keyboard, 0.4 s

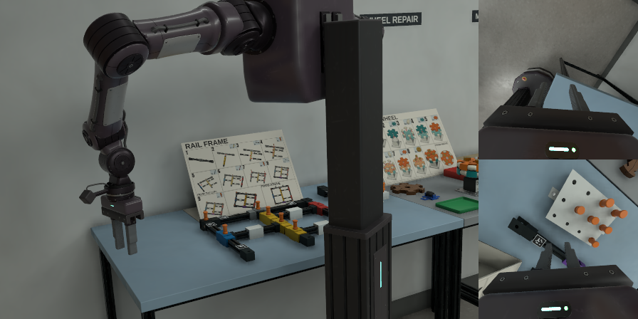R 368 508 1964, 0 100 0, 89 0 -45, 25. L -294 450 1189, 0 100 0, -69 0 72, 44. Base. Camera 602, -1 21 98, 100 6 0

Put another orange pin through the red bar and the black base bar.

R> f1 w1 L> w1 B -96 -53 4.3
